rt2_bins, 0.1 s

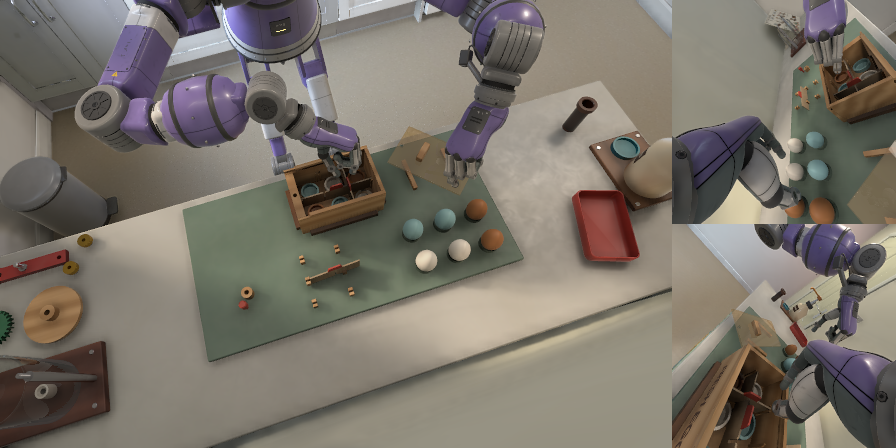R 491 23 133, 35 2 -94, 21 97 10, 7, tips 15 31 124, 15 64 125, 7 42 72, -10 41 65. L 594 232 178, 26 15 -95, -50 86 0, 30, tips 15 -16 124, 15 -78 125, 6 -44 74, -10 -40 66. Base. Camera 888 -88 825, -38 8 -92, 30 95 -4

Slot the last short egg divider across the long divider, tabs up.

0 135 125 128 129 128 113 232 128 128 128 128 128 128 128 128 129 128 128 128 128 128 128 128 128 128 176 128 128 128 128 128 128 128 128 128 128 128 128 128 128 128
